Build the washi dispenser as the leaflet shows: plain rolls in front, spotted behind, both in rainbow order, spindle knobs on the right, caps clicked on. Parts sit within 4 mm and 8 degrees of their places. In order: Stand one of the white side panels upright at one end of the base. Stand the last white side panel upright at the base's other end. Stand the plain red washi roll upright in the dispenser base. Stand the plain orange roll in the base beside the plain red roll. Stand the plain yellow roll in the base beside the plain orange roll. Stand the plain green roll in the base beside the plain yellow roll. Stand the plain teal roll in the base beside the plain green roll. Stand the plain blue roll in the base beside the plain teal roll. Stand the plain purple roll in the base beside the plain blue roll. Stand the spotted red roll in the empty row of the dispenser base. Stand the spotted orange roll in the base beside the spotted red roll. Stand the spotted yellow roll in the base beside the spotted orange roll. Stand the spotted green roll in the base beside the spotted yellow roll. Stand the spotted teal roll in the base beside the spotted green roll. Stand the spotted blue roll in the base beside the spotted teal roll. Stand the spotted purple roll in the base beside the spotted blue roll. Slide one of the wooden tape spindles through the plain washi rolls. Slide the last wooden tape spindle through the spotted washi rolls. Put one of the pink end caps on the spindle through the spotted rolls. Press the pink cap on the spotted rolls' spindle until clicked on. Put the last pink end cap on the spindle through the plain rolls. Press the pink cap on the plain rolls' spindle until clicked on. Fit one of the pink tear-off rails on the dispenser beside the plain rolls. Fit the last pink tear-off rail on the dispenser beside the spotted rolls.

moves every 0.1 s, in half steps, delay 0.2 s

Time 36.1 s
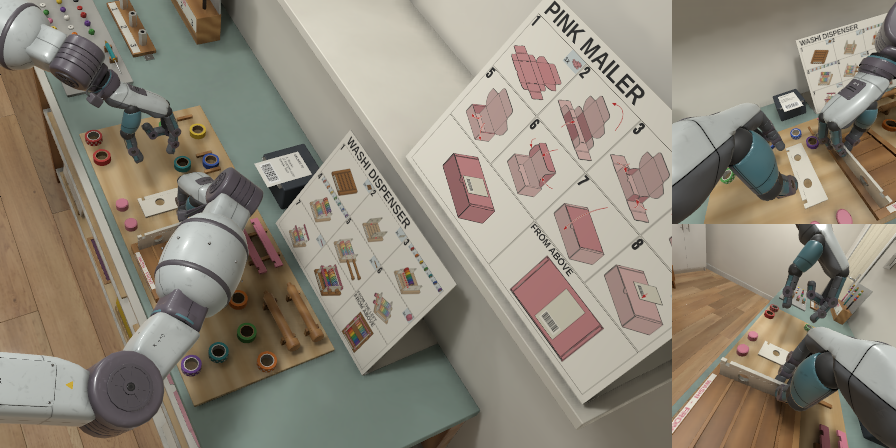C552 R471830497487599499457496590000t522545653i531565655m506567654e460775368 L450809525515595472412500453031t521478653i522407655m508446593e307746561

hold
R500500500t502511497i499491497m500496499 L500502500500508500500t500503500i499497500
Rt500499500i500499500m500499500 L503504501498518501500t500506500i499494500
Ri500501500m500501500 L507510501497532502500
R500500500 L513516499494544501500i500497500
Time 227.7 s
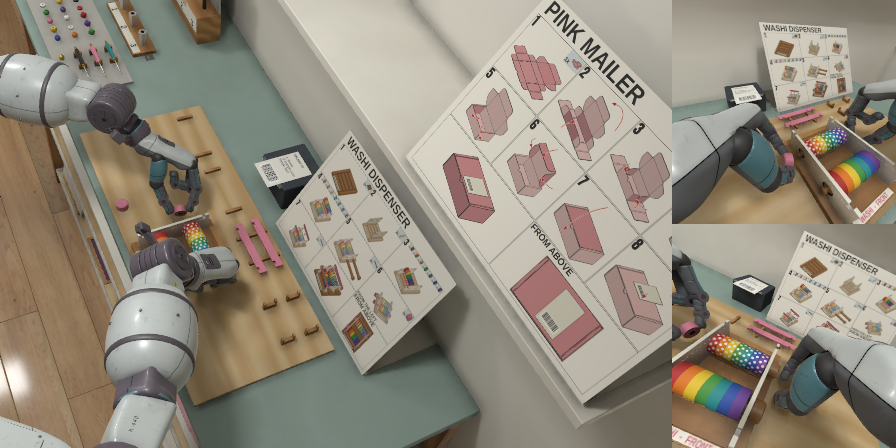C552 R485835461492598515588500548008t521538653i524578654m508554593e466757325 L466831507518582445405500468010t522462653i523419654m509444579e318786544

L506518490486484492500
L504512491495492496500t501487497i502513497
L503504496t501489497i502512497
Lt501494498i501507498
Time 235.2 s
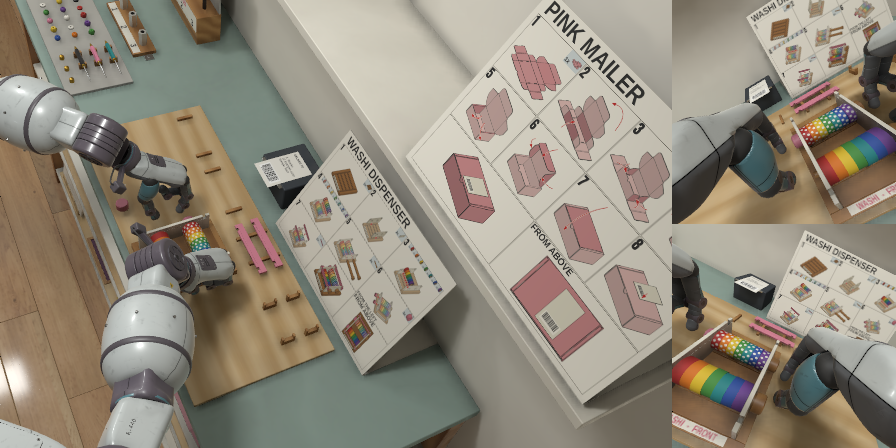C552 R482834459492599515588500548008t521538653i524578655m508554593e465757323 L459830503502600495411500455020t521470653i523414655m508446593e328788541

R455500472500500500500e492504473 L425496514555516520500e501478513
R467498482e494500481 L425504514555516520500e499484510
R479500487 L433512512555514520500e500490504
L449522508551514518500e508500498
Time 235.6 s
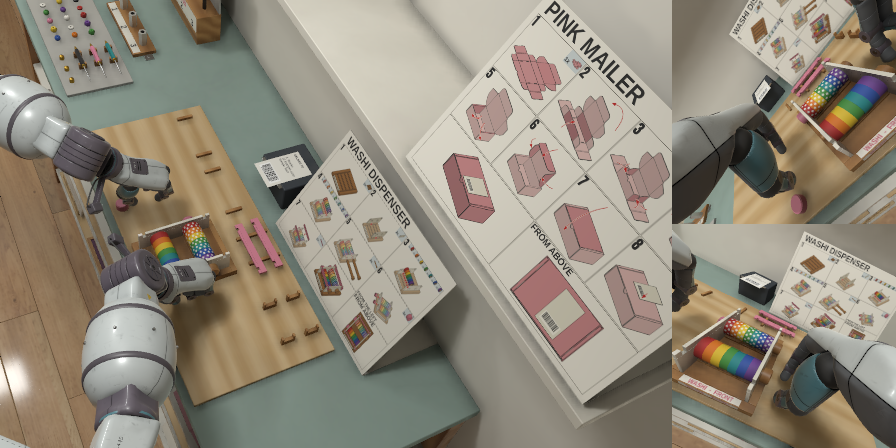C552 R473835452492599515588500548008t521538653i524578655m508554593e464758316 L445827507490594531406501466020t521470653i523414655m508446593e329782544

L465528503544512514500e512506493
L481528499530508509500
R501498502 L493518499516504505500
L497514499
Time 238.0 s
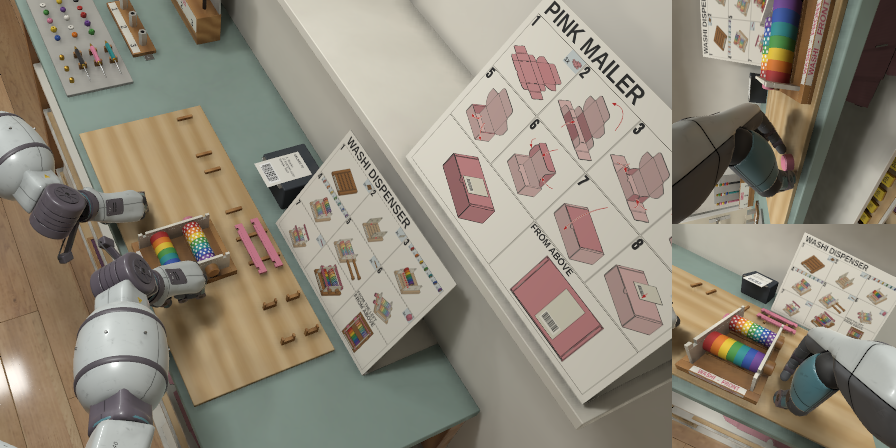C552 R470835450492599515588500548008t521538653i524578655m508554593e463758315 L433841511485571569403501477018t521468653i522415655m508446593e329786542

Lt500497500i501507499
Lt500497500i501509499
Lt500497500
Lt500499500i501506499
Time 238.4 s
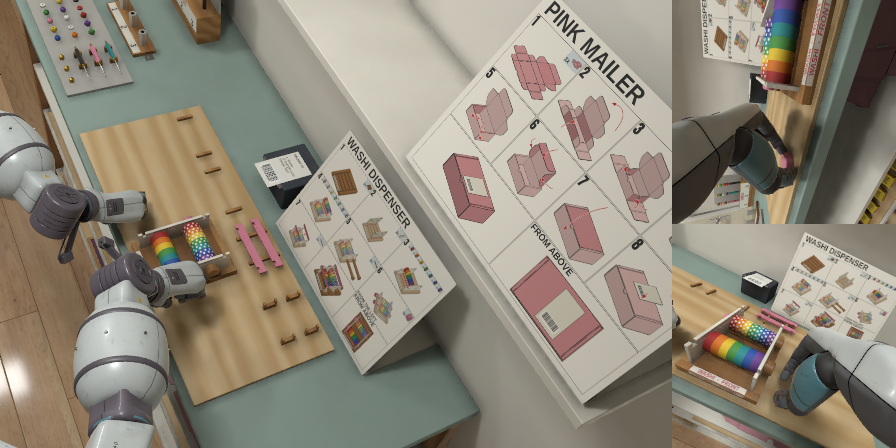C552 R470835450492599515588500548008t521538653i524578655m508554593e463758315 L434840511485571569403501477013t521464653i523417656m508446593e330786542

Lt501492498i502512497m500500497
Lt501486496i503517495m500501496
Lt501485495i503518494
L497500499t501484495i503519494m500500496
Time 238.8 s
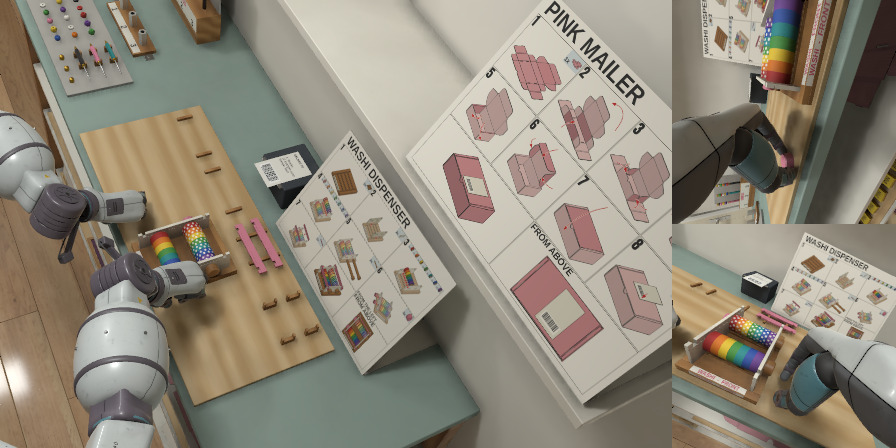C552 R470835450492599515588500548008t521538653i524578655m508554593e463758315 L434840511485571569403501477011t522463653i523419656m508445592e329786542

L497492499t502485496m500500496e505492504
L500478500493498499500t502484496i503518495m500500496e499486510
L504464503482496496500t502489497i502513497m500500496e488480516
L507460501466494492500t502492499i501508499m500500496e474478519
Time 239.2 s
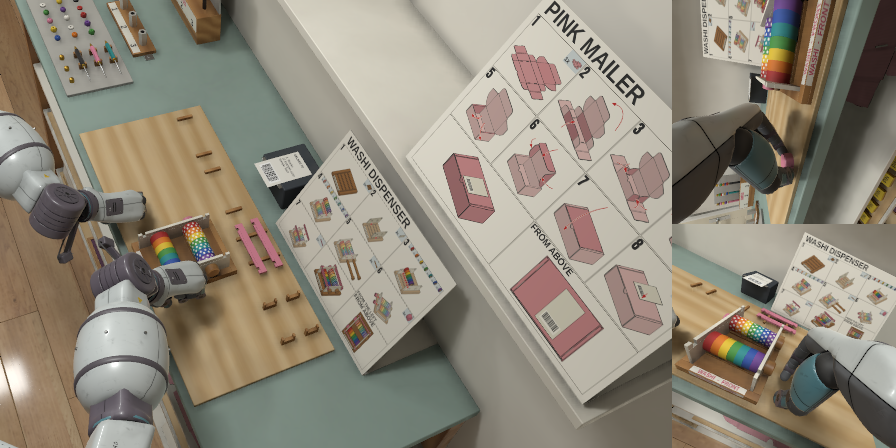C552 R470835450492599515588500548008t521538653i524578655m508554593e463758315 L433840511485571569403501477009t521463653i523420655m509446587e330785542

L512464500449492487500t502491498i501508498m500500496e459478521
L519472497437490482500i501509498m500500497e450480521
L526478493432488480500t502489497i502511497m500499497
L530486488431488479500t502487497i502512497
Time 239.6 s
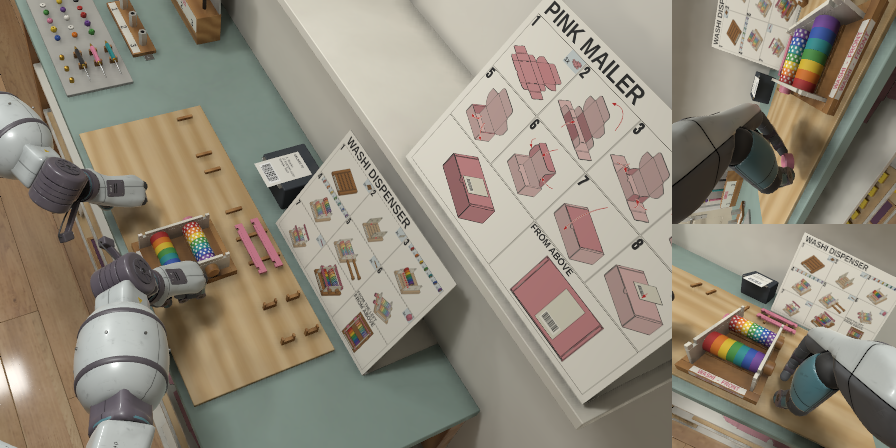C552 R470835450492599515588500548008t521538653i524578655m508554593e463758315 L435833510487585551404501474010t521464653i523420655m509446582e325781546

R499500503 L533492486430488477500t502486496i502514496m500499499
R496500505 L534496483431488474500t502484496i502516496
R495500507 L532500484432488472500t502483495i502517495e444506499
R494500510 L530506488433488471500e443510495
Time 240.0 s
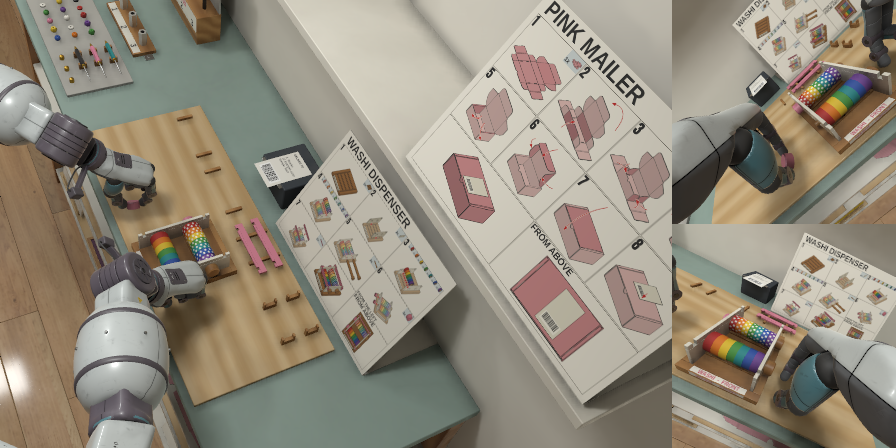C552 R470835450492599515588500548008t521538653i524578655m508554593e463758315 L441830506498600505406500466010t521463653i524421655m509445579e315780548

R495500512 L525512491432486469500t503483495e441516492
R496502509 L517518490438488470500
L513522491448490472500
R499500503 L510522492463492479500
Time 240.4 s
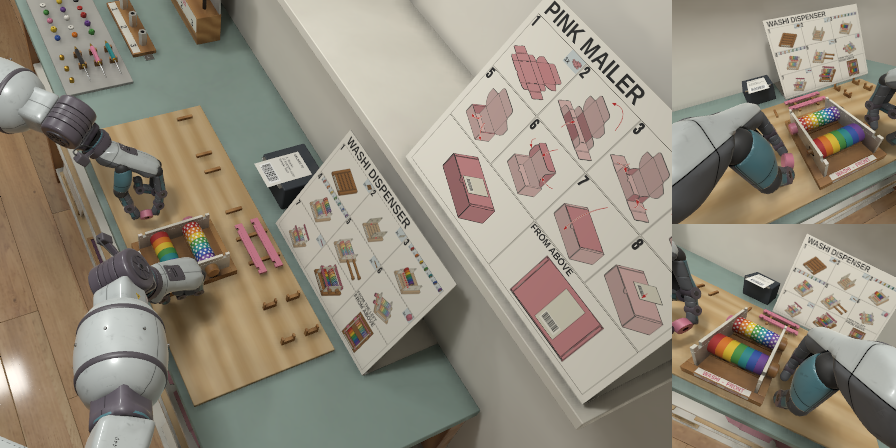C552 R469835452492599515588500548008t521538653i524578655m508554593e464758317 L448830501518590460409499458010t521463653i523421655m509445579e304782547

R498500501 L505522493477494488500
L503514494
L503508496496498497500t502489497i502512497
Lt502493498i501508498
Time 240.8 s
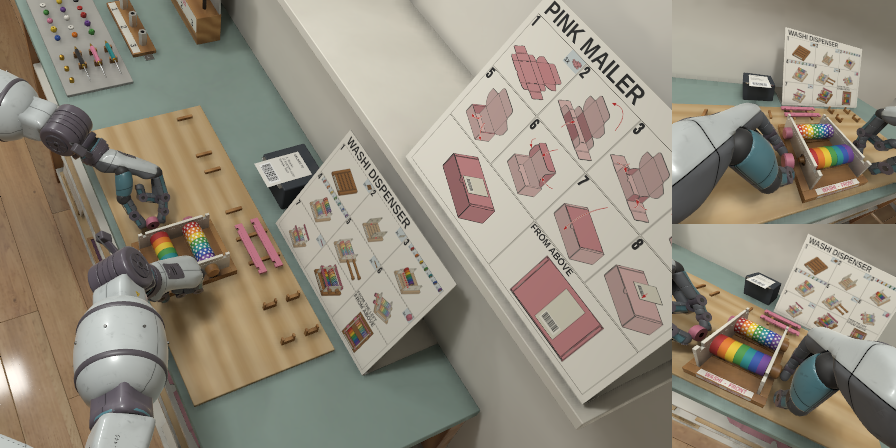C552 R469835453492599515588500548008t521538653i524578655m508554593e464759318 L451834498533572439412500453010t522463653i523421655m509445579e298786544

Lt502492498
hold
Li501507498
hold
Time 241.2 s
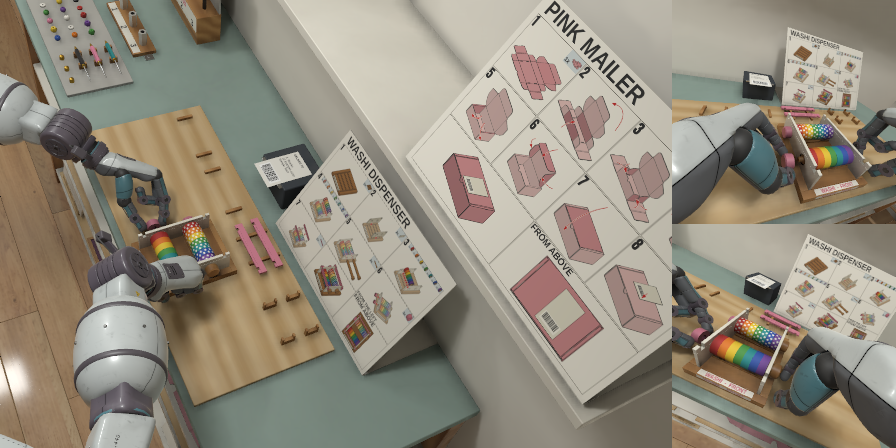C552 R469835453492599515588500548008t521538653i524578655m508554593e464759318 L452835498534571438412500452011t522464653i523421655m509445579e298787544

hold
R499500503 L503500494500498500500
R498500505 L508500489
R497500506 L508500486
R497500506 L508500489
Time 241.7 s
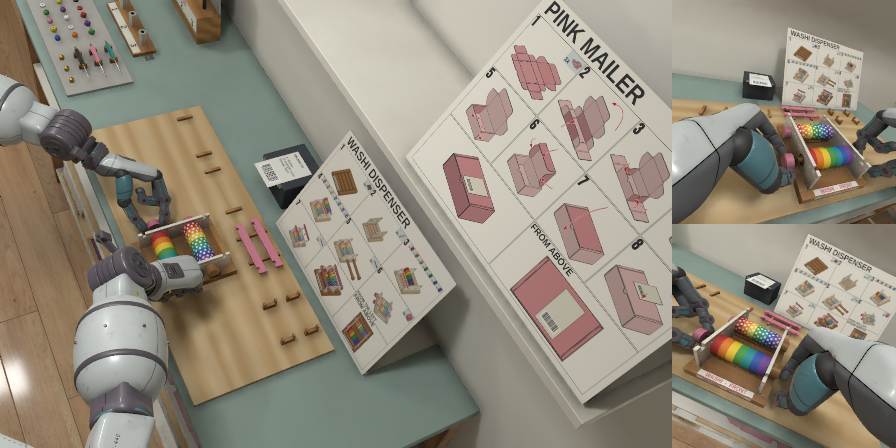C552 R469835453492599515588500548008t521538653i524578655m508554593e464759318 L452834497534570438413500451011t522464653i523420655m509445579e298788543

L507500487
L507500487
L504500491
L503500496
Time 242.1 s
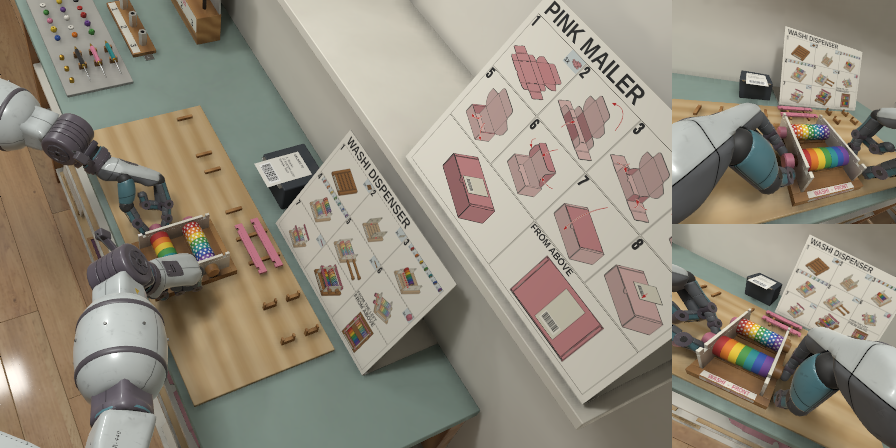C552 R468835454492599515588500548008t521538653i523578655m508554593e464759319 L454835494534571438413500451011t522464653i523420655m509445579e299790542

hold
hold
Ri500500501
hold
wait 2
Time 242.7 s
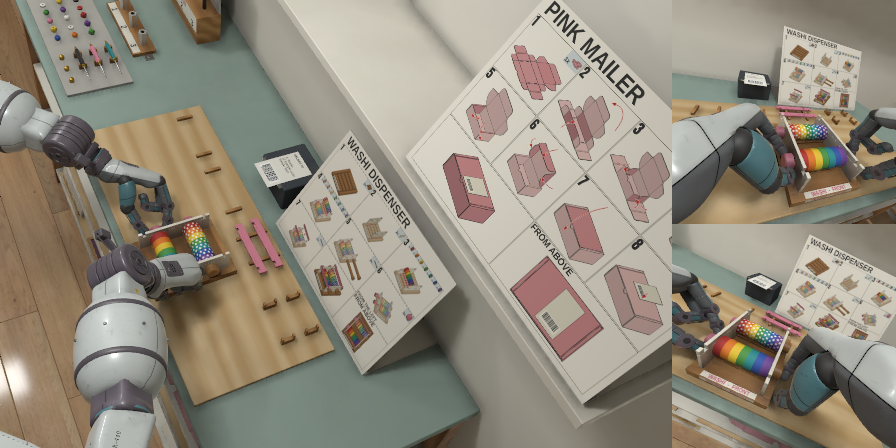C552 R468835454492599515588500548008t521538653i523578655m508554593e464759319 L454835493534571438413500451011t522464653i523420655m509445579e300791541

Lt501493499i501506499
L501500497t500498500i500502500
Ri500500499 Lt500501500i500499500
hold
Lt500501500
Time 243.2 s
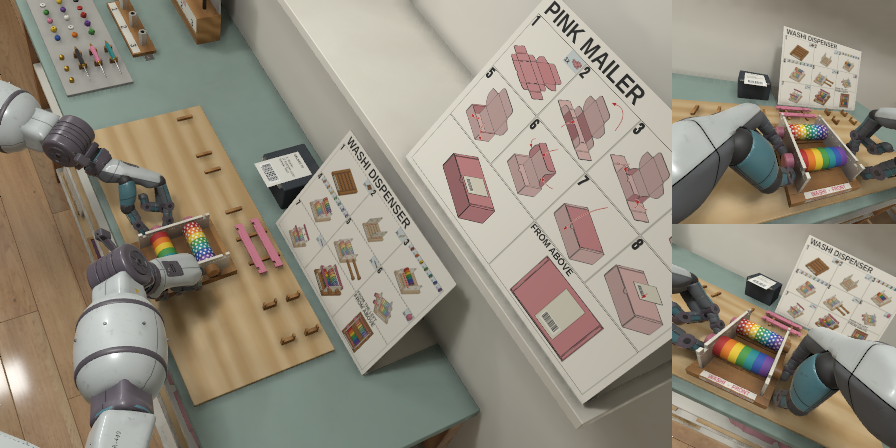C552 R468835454492599515588500548008t521538653i523578656m508554593e464759319 L454834493534571438413500451012t522464653i523419656m509445579e300791541

Lt501501500i500499500
L497500506t501503500i500497500
L492500511503500501500t500505500i499494500m500501504
L487498514512500505500i499496500m500501508
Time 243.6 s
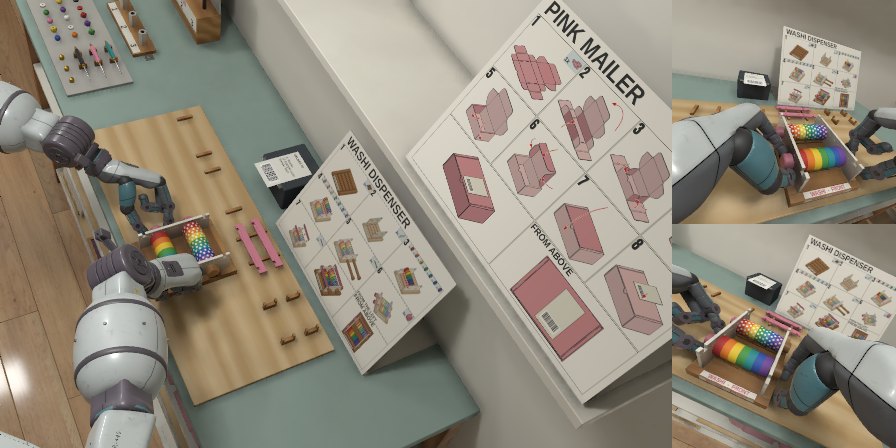C552 R468835454492599515588500548008t521538653i523578655m508554593e464759319 L454834493534571438413500451014t522466653i523418655m509445579e300791541

L483496511520500512500t499502500m500502509
Ri500501500 L481492499534500520500i500500499m500500507
L482492487547502527500m500499506e542492506
L483494477553502530500m500500503e561496503
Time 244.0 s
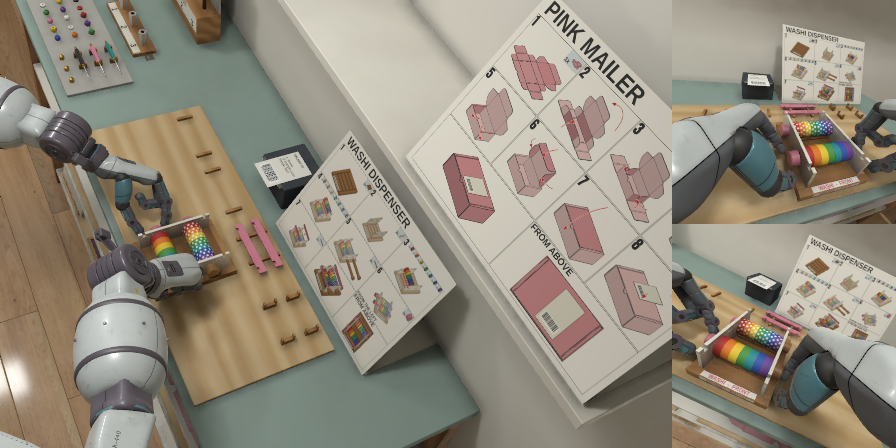C552 R468835454492599515588500548008t521538653i523578655m508554593e464759319 L451834496530578446413500451020t522470653i522413655m509447587e299790542

L486494478552502528500m500500503
L489496483539502522500i500501500
L492496490527500515500
L495498496514500508500
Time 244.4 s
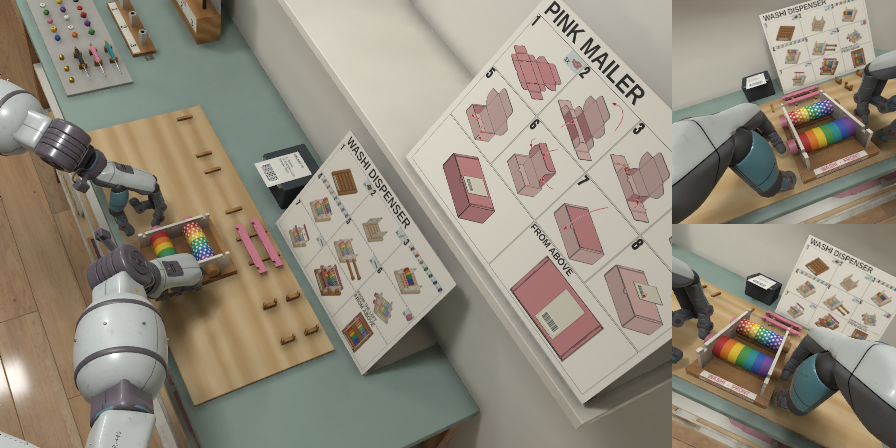C552 R468835454492599515588500548008t521538653i523579655m508554593e464759319 L447834493513596476412500452020t521470653i522414654m509446592e309789543

Ri499500501
hold
hold
Ri500499500
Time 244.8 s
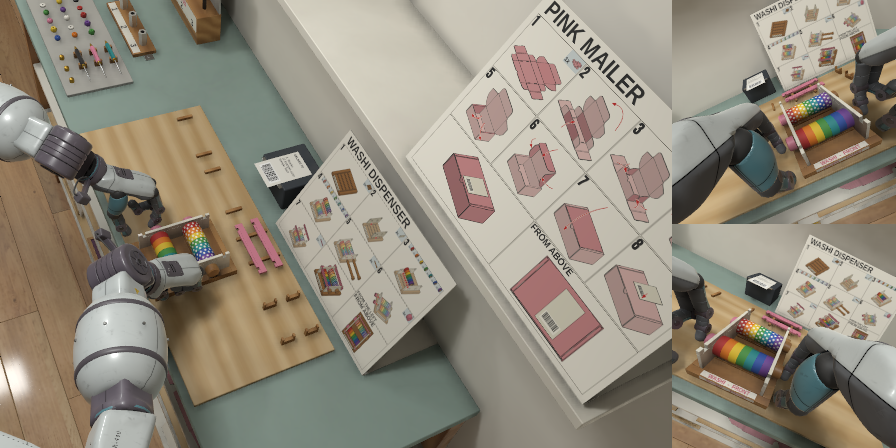C552 R468835454492599515588500548008t521538653i523579655m508554593e464759319 L446834493509598485412500452020t521470653i522414654m509446592e315790542

hold
hold
Ri500499499
L501502497
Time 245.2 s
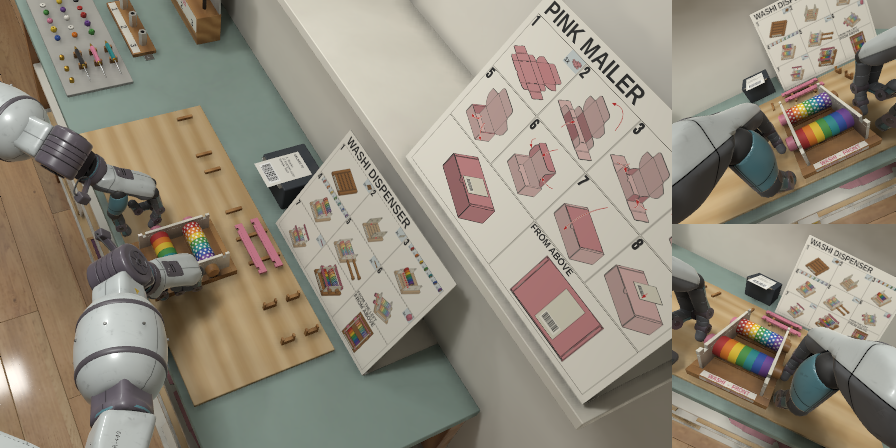C552 R468835454492599515588500548008t521538653i523579656m508554593e464759319 L446834493508598485412500452020t521470653i522414654m509446592e315790542

R498500501 L505502493
R497500504 L507504487
R496498509 L508502486
R493500513 L507500487
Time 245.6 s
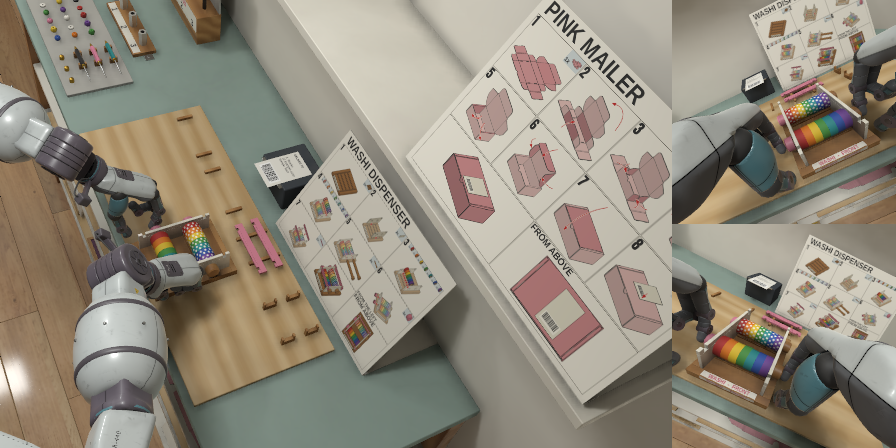C552 R468835454492599515588500548008t521538653i523578655m508554593e464759319 L446834492508598485412500452020t521470653i522414654m509446592e315790542

R491500516 L507500484
R487500518 L509500479
R485498522 L511500475
R484498525 L511502475
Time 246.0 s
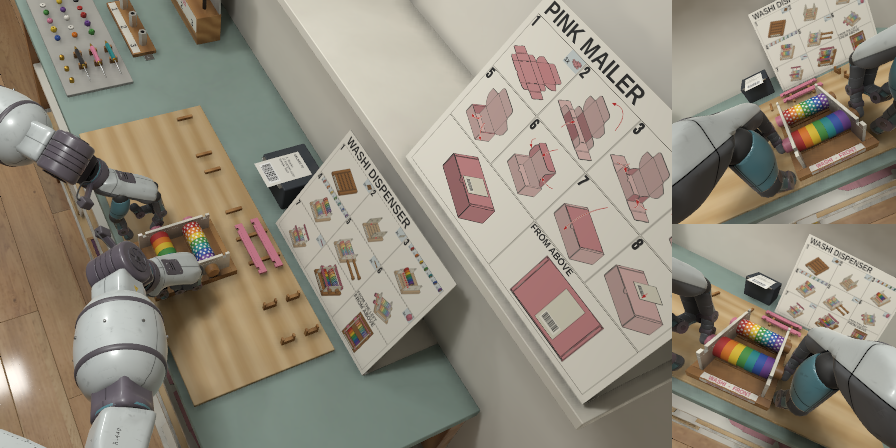C552 R468835455492599514588500547008t521538653i523579655m508554593e464760320 L447834491508599485413500451020t521470653i522414655m509446592e317791541

L511502475
R487498521 L509502479i500501501
R491498512i500498500 L505502488
R497498502 L499502498i500502500
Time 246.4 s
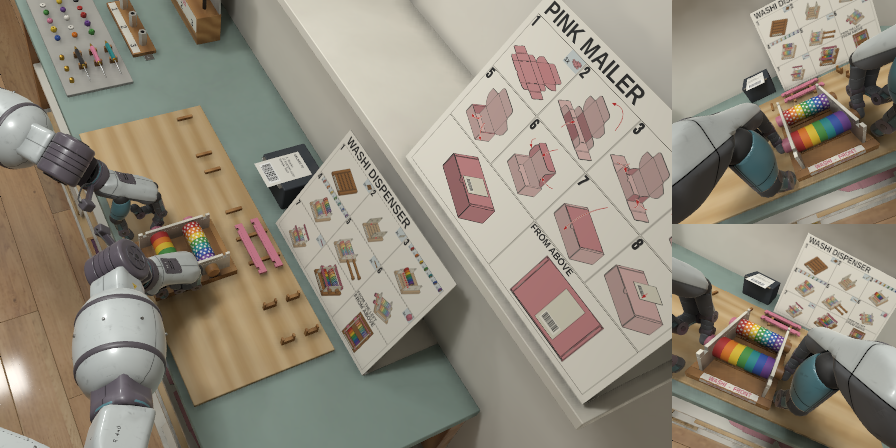C552 R468835455493599514589500545008t521538653i523579655m508554593e464761322 L447834491508599486414500449020t521470653i522413655m509446592e318792540

R502500495e500490484 L495502507e486484512
R505500488e499488482 L492502511
L494500510i500501500
Li500499500
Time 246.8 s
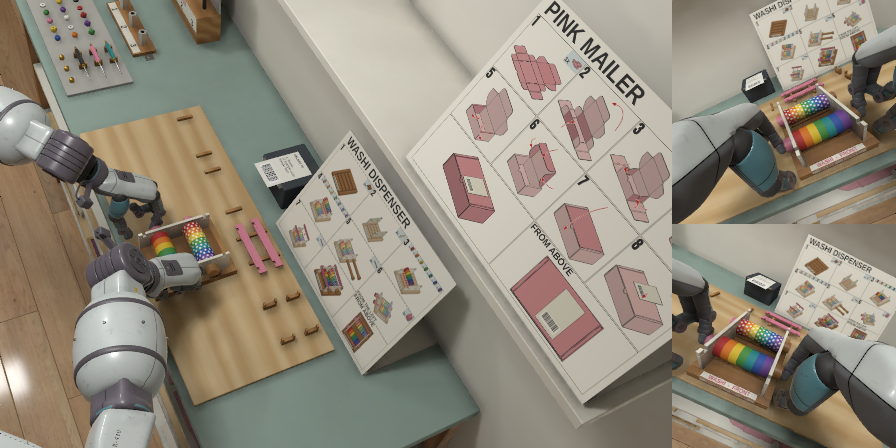C552 R468835454492599515588500547008t521538653i523578655m508554593e464760320 L447834492509599485413500451019t521470653i522415655m509446592e316791541

Ri500501500
hold
hold
R506492494 L499492503t500497500i500504500
R514480488503500501500 L503480505t500499500i500502500
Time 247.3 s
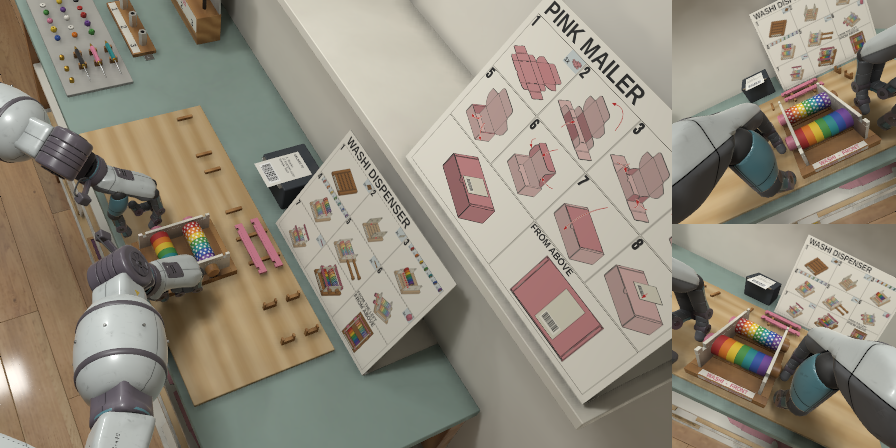C552 R468834454492599515588500548008t521538653i523578655m508554593e464759318 L446834493508598485412500452020t521470653i523414655m509446593e315789542

R530458476505500502500 L518460508499500498500t501495499i501506499m500500499
R550442466507500505500 L539446508497500499500t500499500i500502500m500499500
R572430456507500505500e494444435 L569442505495500498500i500501500
R585430451509500504500e490442437 L592452501494500497500t500495499i501506499m500500499
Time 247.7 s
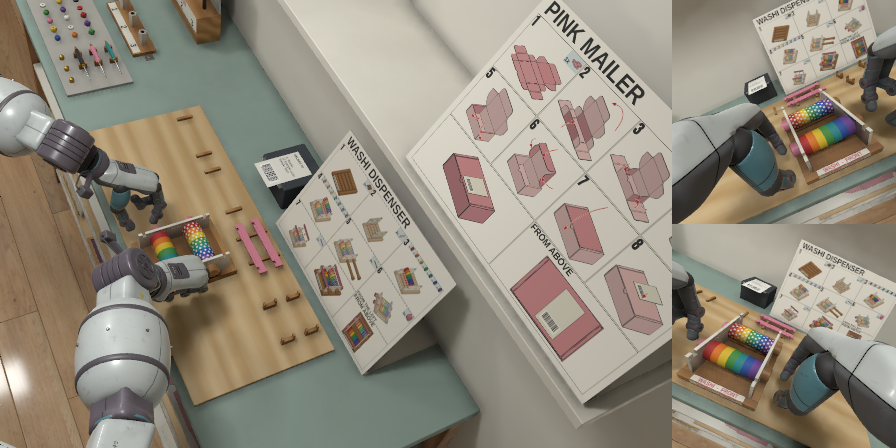C552 R473829450491598517588500548008t521538653i523578655m508554593e463757314 L448829494509598484412500452014t522467653i523418654m509446592e316788543

R589436451510500506500e487450439 L607468500491500496500t500499500i500501500m500500501
R584442454510500506500e484460447 L613480502490500494500t500499500i500501500
R562456463507500505500 L615492501489500492500i499497501
R540470478506500503500 L614500503489500492500e580504467
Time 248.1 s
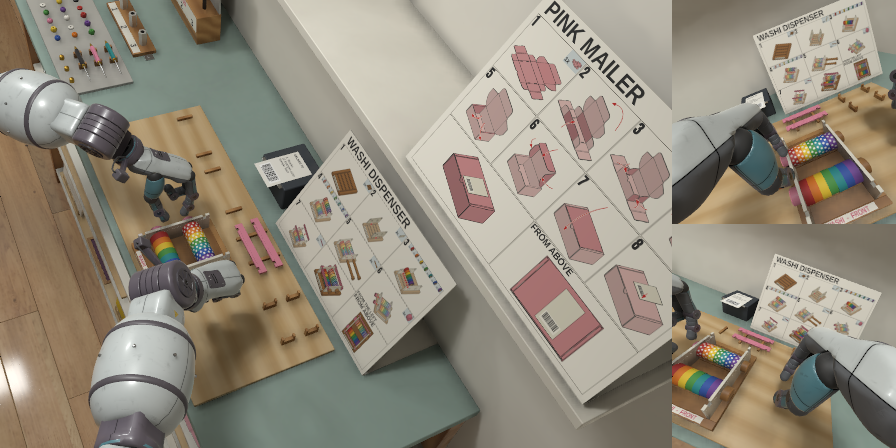C552 R490815441487596523588500548008t521538653i523578655m508554593e461746302 L468820494511597478412499452011t522465653i523421654m509446592e331788540

R518490488 L611516502488500491500e575508463
R507498496 L608526502488500491500e567510460
L592544501488500491500
L570554502488500491500
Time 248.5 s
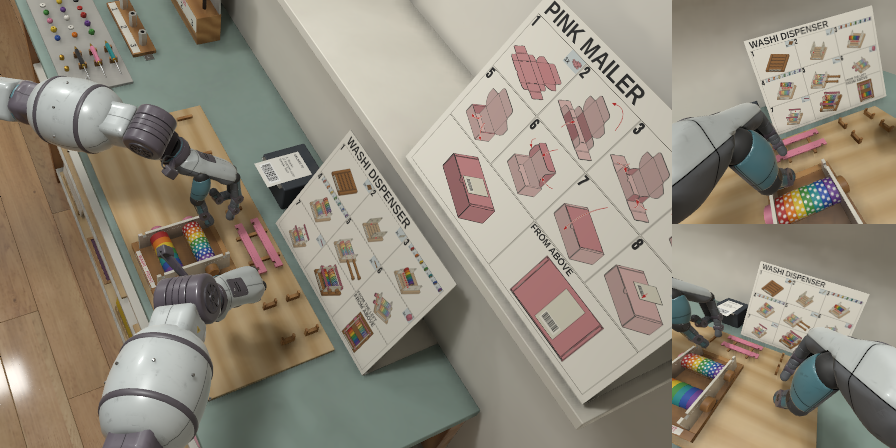C552 R497809437485595527588500548008t521538653i523578655m508554593e459742296 L491821494515594470412499453013t522466653i523419655m509445593e349788533

L540552503491500491500
L517536502
L504520503
L500508500499498498500
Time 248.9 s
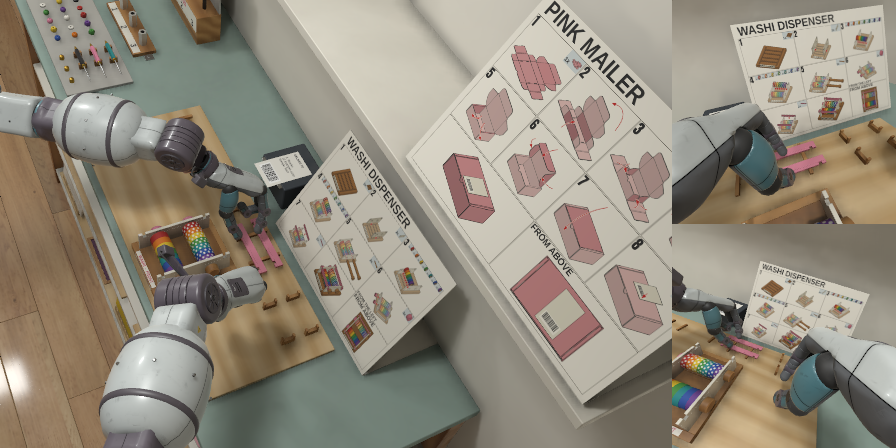C552 R497810437485595527588500548008t521538653i523578655m508554593e459742296 L504830494519591462411499454013t522466653i523419655m509445593e358792526

hold
hold
hold
hold
L497512499
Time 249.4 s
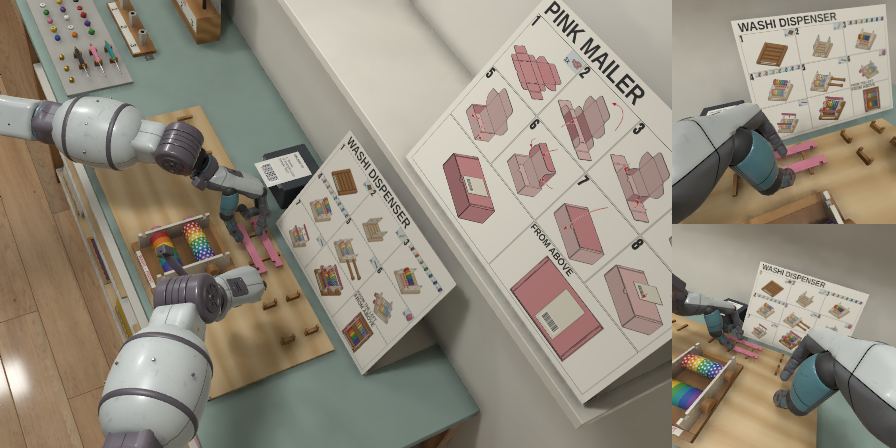C552 R497809437485595527588500548008t521538653i523578655m508554593e459742296 L505831494520590462412500453013t522466653i523419655m509445593e357793525

L496524497
L495536498
L496536497499500498500
L496528497
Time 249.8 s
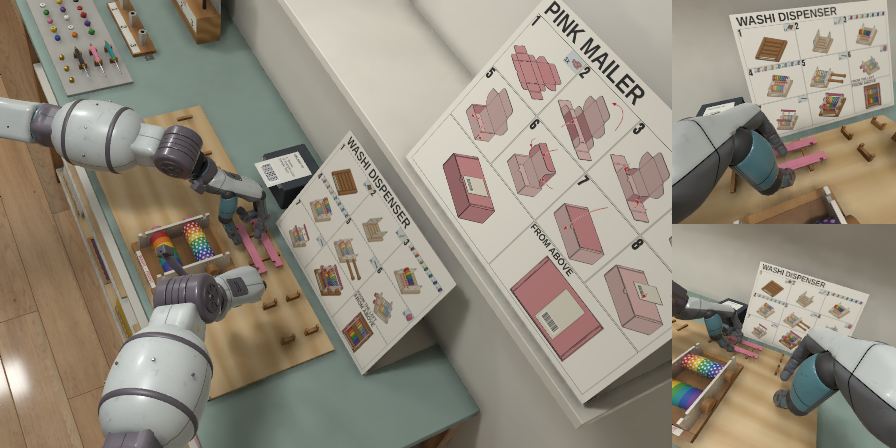C552 R497809437485595527588500548008t521538653i523578655m508554593e459742296 L504835494520590462412500453013t522466653i523419655m509445593e357794524

L496516497
hold
hold
L500502500
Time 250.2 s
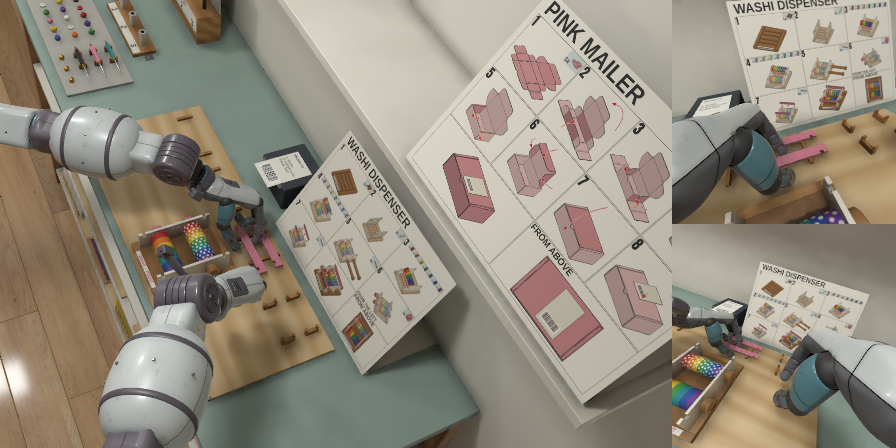C552 R497809437485595527588500548008t521538653i523578655m508554593e459742296 L503840494520590462412500453013t522465653i523419655m509445593e355797523

L500504500
hold
L500504500
Lt499500501
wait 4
Rt500498500i500503501m500500501
Rt499488502i500515502m500498511 Lt498501500
Rt500472502i501530502m498513538
Rt500457499i503534500m497548556
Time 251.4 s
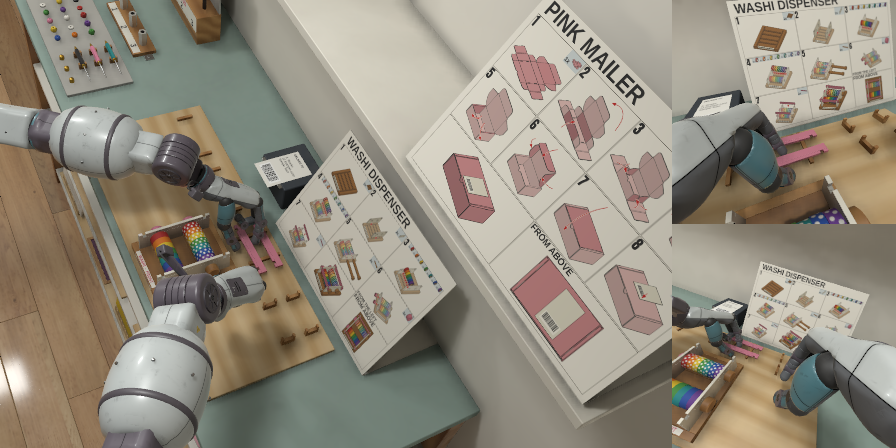C552 R497809437485595527588500548009t521538653i523579655m508554593e459742296 L503839494520590462412500453012t522465654i523419655m509445593e355797523

Rt501464498i506534497m498573546 Lt498501499
Ri505520497m499561521
Rt500489497i504512497
Rm500511499
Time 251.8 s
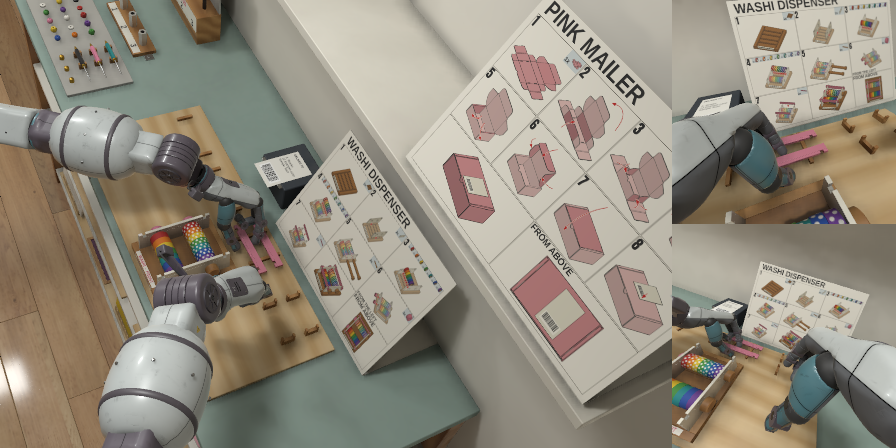C552 R497809437485595527588500548090t521497654i526618656m505597652e459742296 L503839494520590462412500453013t522465653i523419655m509445593e355797523

hold
Ri500504499
hold
Li500500499
